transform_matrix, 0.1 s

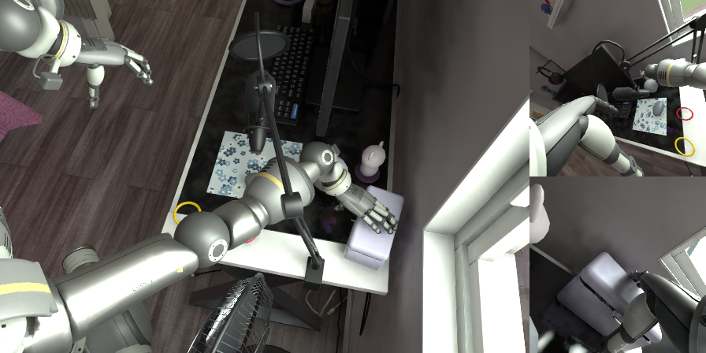R 810 -230 58, 2 -22 -97, 49 -84 20, 81, tips 13 -19 98, 15 117 85, 0 120 87, -13 115 87, -24 91 83. L 456 88 411, 0 0 -100, -100 0 0, 81, tips 13 10 103, 18 -89 104, 3 -90 105, -11 -90 102, -24 -88 86. Camera 382 -459 957, 29 42 -86, 83 -56 0
right matrix: 0.869 0.495 0.021 0.810 0.487 -0.845 -0.223 -0.230 -0.093 0.204 -0.974 0.058; gripper: 0.081; thumb: 0.013 -0.019 0.098; index: 0.015 0.117 0.085; middle: 0.000 0.120 0.087; ring: -0.013 0.115 0.087; little: -0.024 0.091 0.083
left matrix: 0.001 -1.000 -0.001 0.456 -1.000 -0.001 -0.003 0.088 0.003 0.001 -1.000 0.411; gripper: 0.081; thumb: 0.013 0.010 0.103; index: 0.018 -0.089 0.104; middle: 0.003 -0.090 0.105; ring: -0.011 -0.090 0.102; little: -0.024 -0.088 0.086

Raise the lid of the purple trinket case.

right matrix: 0.863 0.504 -0.040 0.802 0.495 -0.858 -0.134 -0.226 -0.102 0.095 -0.990 0.029; index: 0.018 0.092 0.103; middle: 0.003 0.109 0.092; ring: -0.011 0.096 0.099; little: -0.023 0.081 0.089
left matrix: 0.000 -1.000 -0.001 0.460 -1.000 0.000 -0.003 0.087 0.003 0.001 -1.000 0.412
